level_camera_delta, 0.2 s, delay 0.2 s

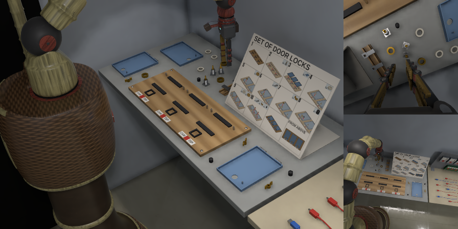R 132 1061 1748, 0 100 0, -18 0 98, 32. Base. Camera 1959, -6 61 79, 99 10 0

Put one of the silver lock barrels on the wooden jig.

R469502517500510500500 B500500500
